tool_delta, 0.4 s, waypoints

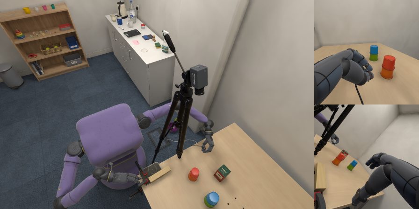R -150 1092 330, 61 79 -11, 78 -62 -13, 83, tips 17 -11 104, 26 92 107, 7 92 107. L 351 1167 565, -50 72 -48, -52 19 83, 1, tips 20 -31 105, 26 -48 106, 7 -48 106. Camera 1299, 0 75 66, 100 0 0

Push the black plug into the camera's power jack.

R500500501500500500500 L506547429505484490499t493486494i500511495m500505498
